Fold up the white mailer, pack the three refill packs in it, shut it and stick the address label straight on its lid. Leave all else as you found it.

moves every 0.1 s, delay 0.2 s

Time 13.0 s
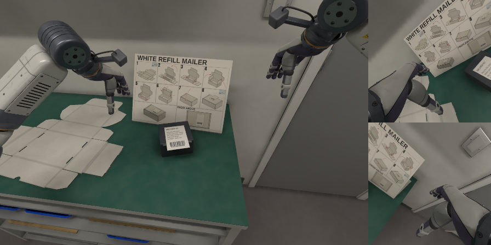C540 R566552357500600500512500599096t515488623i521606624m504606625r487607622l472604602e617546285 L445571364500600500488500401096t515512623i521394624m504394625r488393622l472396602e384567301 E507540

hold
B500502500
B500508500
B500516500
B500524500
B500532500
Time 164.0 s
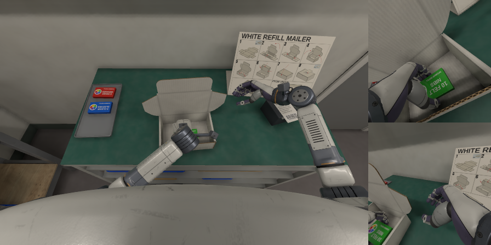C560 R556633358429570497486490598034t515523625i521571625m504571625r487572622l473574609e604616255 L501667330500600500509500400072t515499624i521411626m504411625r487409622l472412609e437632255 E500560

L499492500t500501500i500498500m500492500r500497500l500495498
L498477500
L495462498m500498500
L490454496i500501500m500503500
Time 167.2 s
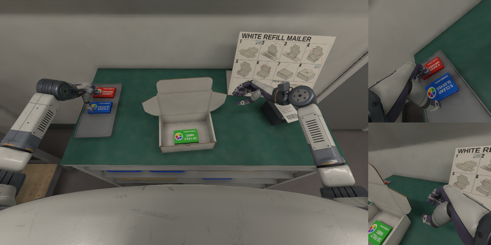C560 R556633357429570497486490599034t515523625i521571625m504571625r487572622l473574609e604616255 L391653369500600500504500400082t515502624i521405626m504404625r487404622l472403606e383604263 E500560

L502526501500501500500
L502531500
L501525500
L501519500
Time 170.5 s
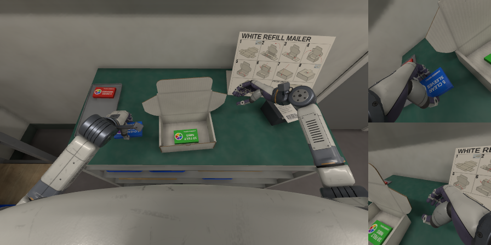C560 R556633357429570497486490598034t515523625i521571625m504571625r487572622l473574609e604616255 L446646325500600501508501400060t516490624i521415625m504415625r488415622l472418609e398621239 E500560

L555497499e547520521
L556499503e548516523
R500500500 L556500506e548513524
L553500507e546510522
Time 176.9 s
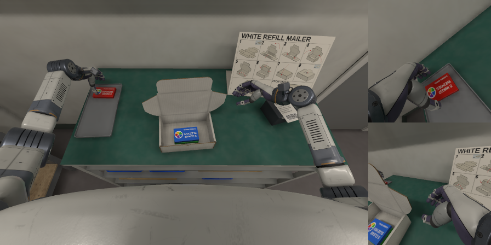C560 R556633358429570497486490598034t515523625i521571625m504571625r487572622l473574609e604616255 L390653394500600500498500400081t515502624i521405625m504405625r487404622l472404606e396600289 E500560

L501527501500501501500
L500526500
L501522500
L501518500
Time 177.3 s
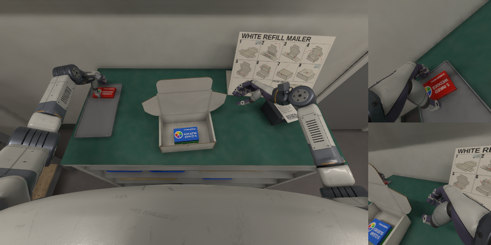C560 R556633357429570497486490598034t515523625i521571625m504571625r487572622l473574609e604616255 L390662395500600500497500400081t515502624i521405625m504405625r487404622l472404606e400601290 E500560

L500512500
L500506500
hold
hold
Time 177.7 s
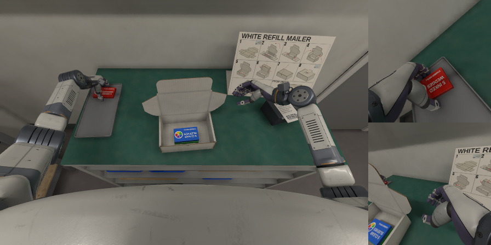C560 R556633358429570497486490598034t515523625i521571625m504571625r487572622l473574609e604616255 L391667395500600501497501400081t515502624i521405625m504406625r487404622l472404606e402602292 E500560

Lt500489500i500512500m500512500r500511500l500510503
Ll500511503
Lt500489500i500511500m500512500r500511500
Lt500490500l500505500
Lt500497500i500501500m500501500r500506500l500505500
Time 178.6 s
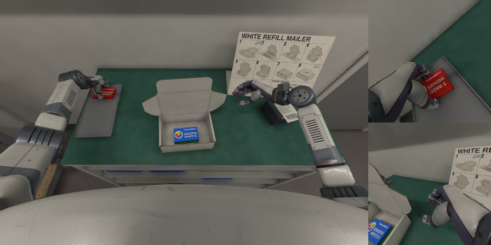C560 R556633358429570497486490598034t515523625i521571625m504571625r487572622l473574609e604616255 L391667395500600501497501400063t515495624i521417626m504417625r487418622l472419609e402602292 E500560

L501486498i499513499l500503500
L505478493m500508500
L513477483500499500500t500477498
L522484470
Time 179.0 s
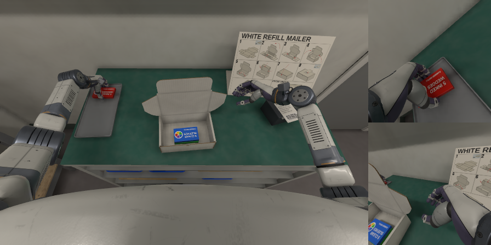C560 R556633357429570497486490599034t515523625i521571625m504571625r487572622l473574609e604616255 L391665394499600500497500400060t515493624i521418625m504417625r487418621l472421609e401602290 E500560

L529488462500498500500
L532491458
L533492457499498499500
L535492456499498499500
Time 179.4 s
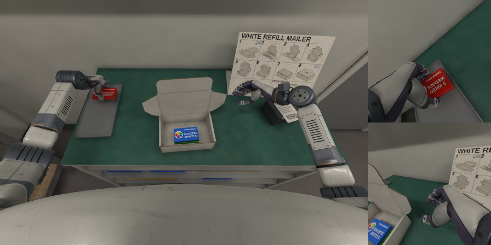C560 R556633357429570497486490598034t515523625i521571625m504571625r487572622l473574609e604616255 L400657382499600501500501400060t515493624i521418626m504418626r487418621l472422609e393608273 E500560

L534492456
L534492456499498500500
L534492456499498500500
L534491456500498500500e498505473
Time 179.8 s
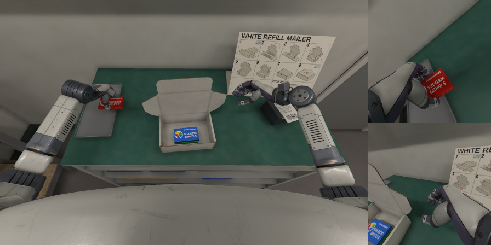C560 R556633357429570497486490598034t515523625i521571625m504571625r487572622l473574609e604616255 L414653364499600501502501400060t515493624i521418626m504418626r487418621l472422609e390613259 E500560

L534492456t499477498i500512499r501503500
L534492456499498499500
L535492456499498499500
L535492457499498500500
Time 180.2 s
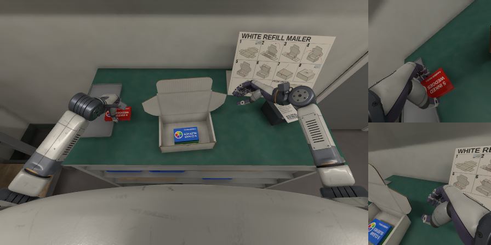C560 R556633357429570497486490598034t515523625i521571625m504571625r487572622l473574609e604616255 L426650348499600501504501400060t515493624i521418626m504418626r487418621l472422609e389614250 E500560

L536493461
L539494466499499500500
L541495473499499500500
L544496481499499500500
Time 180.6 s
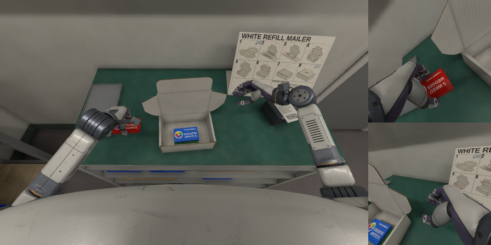C560 R556633357429570497486490598034t515523625i521571625m504571625r487572622l473574609e604616255 L442647329499600501507501400060t514493624i521418626m504418626r488418621l472422609e396620240 E500560

L547497489
L551498496
L554499501
L555499505e546513523
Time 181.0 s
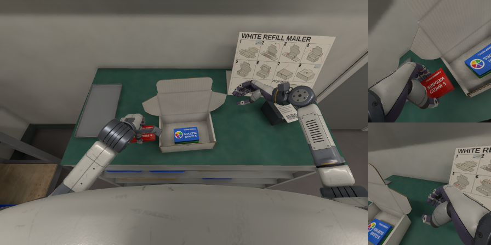C560 R556633357429570497486490598034t515523625i521571625m504571625r487572622l473574609e604616255 L461645322499600500509500400060t514493624i521418626m504418626r488418621l472422609e410627243 E500560

L553500507e544509523
L550501508e542506521
L546502509e539504518
L542502510e536501517
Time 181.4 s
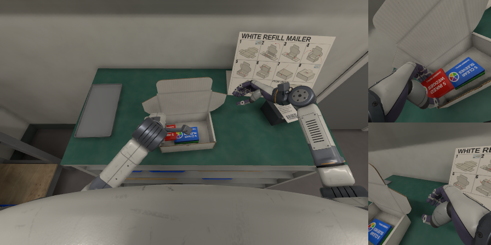C560 R556633357429570497486490598034t515523625i521571625m504571625r487572622l473574609e604616255 L482645324499600500509500400060t514493624i521418626m504418626r488418621l472422609e428632252 E500560

L539503512e532499516
L529502510e524499512
L515501505e512499505
Le503500501
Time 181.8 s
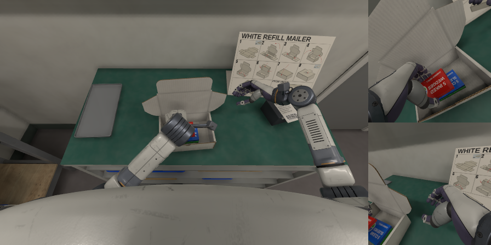C560 R556633357429570497486490598034t515523625i521571625m504571625r487572622l473574609e604616255 L499646328499600500508500400060t514493624i521418626m504418626r488418621l472422609e442632258 E500560

hold
Lt502477498m501507498r499502500
L500503500
L500513501500499499500
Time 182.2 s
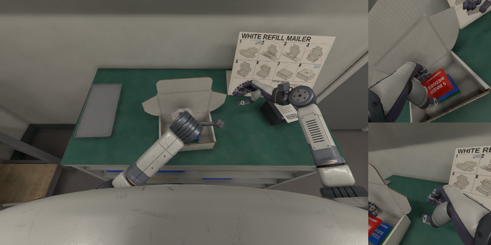C560 R556633357429570497486490598034t515523625i521571625m504571625r487572622l473574609e604616255 L501646329499600500508500400060t514493624i521418626m504418626r488418621l472422609e443631259 E500560

L499524501
L498528501
L499524501
L500518501
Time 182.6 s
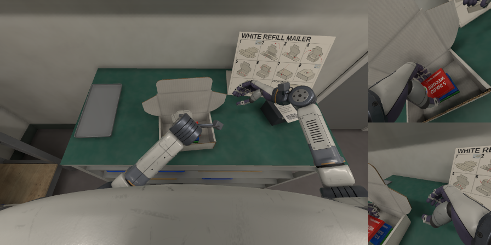C560 R556633357429570497486490598034t515523625i521571625m504571625r487572622l473574609e604616255 L501652329500600500509500400060t515493624i521418626m504418625r487418621l472422609e441632256 E500560

L500514500
L500508500
Lt501482499i500509499m500505499
Lt500494500i500503500m500502500r500501500
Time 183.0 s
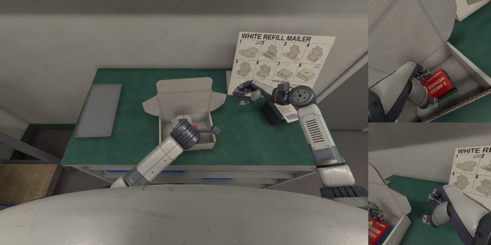C560 R556633357429570497486490598034t515523625i521571625m504571625r487572622l473574609e604616255 L501659330500600500509500400060t515493624i521418626m504418625r487418621l472422609e440632254 E500560

Lt500501500i500499500m500499500r500499500l500499500
Lt500503500i500497500m500497500r500496500l500496500
Lt500504500i500495500m500495500r500494500l500495500
Lt500507500i500490500m500489500r500490500l500486498
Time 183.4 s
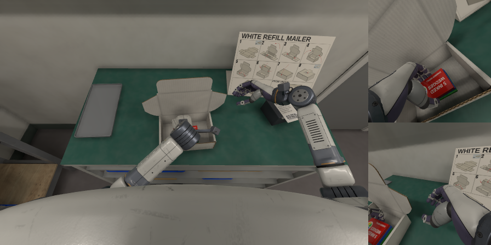C560 R556633357429570497486490598034t515523625i521571625m504571625r487572622l473574609e604616255 L501659330500600500509500400063t515495624i521417626m504417625r487417621l472421609e440632254 E500560

Lt500504500i500492500m500492500l500488498
Lt500501500i500496500r501495500
L500498500501500500500t500503500i500495500m500495500r501494500l500493497
R498501502 L500490500504500500500
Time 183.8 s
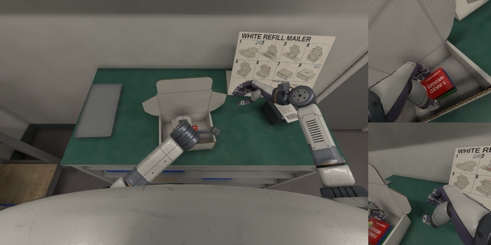C560 R556633357429570497486490598034t515523625i521571625m504571625r487572622l473574609e604616255 L501660329500600500509500400078t515501624i521407626m504407625r487408622l472408608e440632254 E500560

R496501504 L500481500508500501500e495499501
R494501505499500501500 L500479500512500501500
R495501505 L499483502514500501500
R495502505499500501500 L499489502517500502500
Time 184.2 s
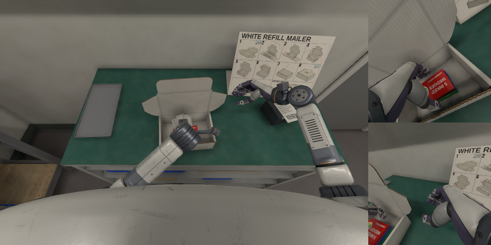C560 R555634358429570497486490598034t515523625i521571625m504571625r487572622l473574609e603617256 L501655330499600508509508401085t515504624i521403626m504403625r488403622l472402605e438632254 E500560

R495502505 L498492503519500502500
R495501505499500501500 L498494503520500502500
R495501505 L498494504520500502500
R495501505499500501500 L498495504520500502500e487499496
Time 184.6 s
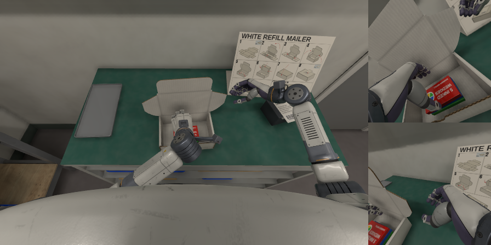C560 R552634360428569496486491599034t515523625i521571625m504571625r487572622l473574609e602617259 L500650332497595531509532406086t515504624i521403626m504403625r488403622l472402605e433633250 E500560

R495502505 L498497504519500501500e488499499
R495502506499500501500 L497500507513500501500
R495501506 L498504508507500501500
R495501505499500501500 L499507506503500500500
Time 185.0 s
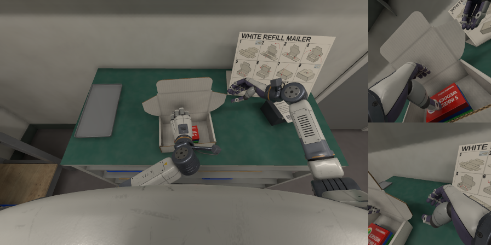C560 R551635362427568495486492599034t515523625i521571625m504571625r487572622l473574609e601617260 L499648334495584553508553416086t515504624i521403626m504403625r488403622l472402605e430632249 E500560

R495502504 L500510502
R497501503 Lt501501500
L499508501
Lt502505499
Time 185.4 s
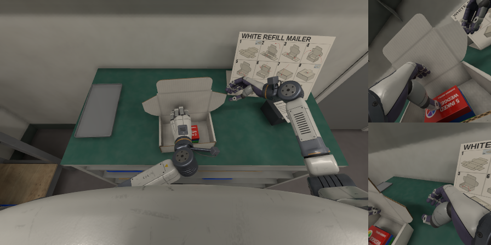C560 R549635364426567494486493599034t515523625i521571625m504571625r487572622l473574609e599618263 L499649336495581559508559420083t514501625i521403626m504403625r488403622l472402605e429632250 E500560

Lt502506499
Lt502507499
R500501501
Lt503508499
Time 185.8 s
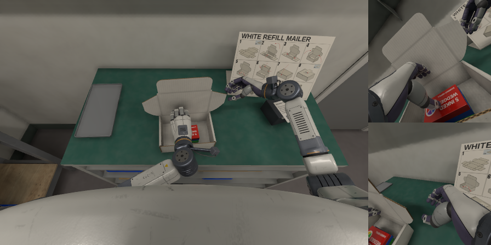C560 R548635365426567494486493599034t515523625i521571625m504571625r487572622l473574609e599618264 L499649336495581558508558419082t514500625i521403626m504403625r488403622l472402605e429632250 E500560

R500502502 Lt503509499
hold
R500501502 Lt503510498
hold
Lt503511498
Lt503511498
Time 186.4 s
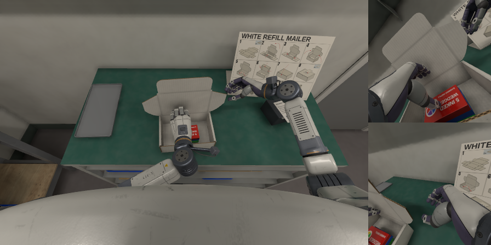C560 R548635365426567494486493599034t515523625i521571625m504571625r487572622l473574609e599618264 L499649337495581558508559419083t515501625i521403626m504403625r488403622l472402605e429632250 E500560

R492501500 Lt503511498
R479501498 Lt503512497
R471501492500499501500
R474501484 Lt503513497
R480501478
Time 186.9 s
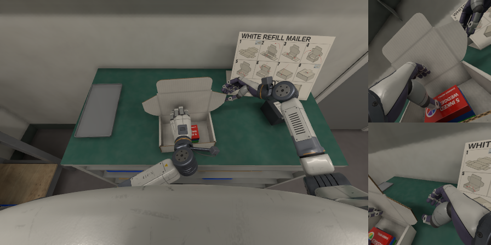C560 R542635363426567494486493599034t515523625i521571625m504571625r487572622l473574609e596619263 L499649337495581558508559419084t515502625i521403626m504403625r488403622l472402605e429632250 E500560

R482501474t501499500e496508478 Lt503513497
R479501476499500501500 Lt503513497
R474502480498500503500 Lm500499500
R470502486496500504500t503496500 Lt503514497i500498499
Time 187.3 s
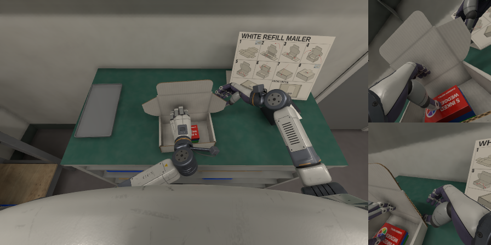C560 R534636354426566494486493599031t513525624i521571625m504571625r487572622l473574609e595622255 L499649337495581559508559420084t515502625i521404626m504403625r488403622l472402605e429632250 E500560

R470502493496500505500t504496500
R475502498496500505500t503503500i500495500m500495500r501494500l500495500
R482502501496500504500t502504500 Lt503514496
R489502502496500503500t501500500i500495500m500495500r500494500l500495500 Lt503514496
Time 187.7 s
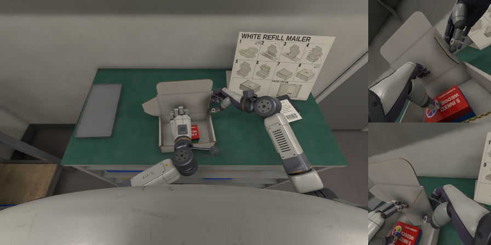C560 R524636350422562491486496599035t514522624i521571625m504571625r487572622l473573609e591624254 L499649337495581559508559420085t515503625i521403625m504403625r488403622l472402605e429632250 E500560

R493502503497500503500i500495500m500495500r500494500l500495500 Li500501501
R495501504i500495500m500495500r500495500l500495500 Lt503514496
R497501504i500495500m500495500r500494500l500495500
R497501504500500501500i500495500m500495500r500494500l500495500
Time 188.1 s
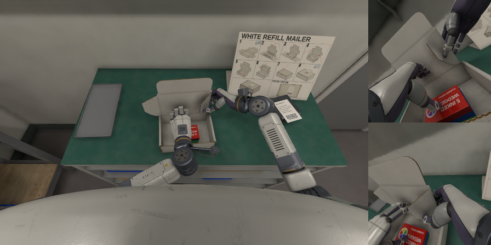C560 R519636350420558488485500599027t513522624i521564625m504564625r488563622l473566609e588626256 L499649337495581559508559419086t515503624i521402626m504402625r488403622l472402605e429632250 E500560

Ri500495500m500495500r500494500l500495500 Lt504513497
Ri500495500m500495500r500494500l500495500 Lt505513497
Ri500499500m500495500r500499499l500494500 Lt505512497
Rt502498500i500518499m500514499r499519499l500517500 Lt505511497
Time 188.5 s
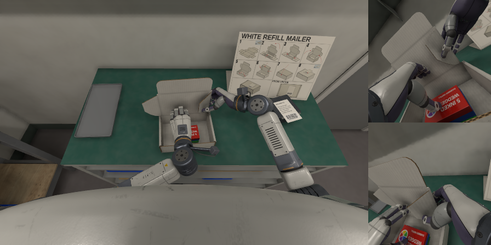C560 R519636351419557488485500599023t513520624i521559626m504558626r487557622l473560609e587626256 L499649337495581559508559419085t515503624i521403626m504402625r488403622l472402605e429632250 E500560

R501501500i500523499m500518499r499523500 Li500499499
R502500500i500517499m500518498r501516499 Lt505511497
R503500501t502499501i500504500m500509500r501506499l500507499 Lt505512497
R503501501i500497500m500502500r501500500
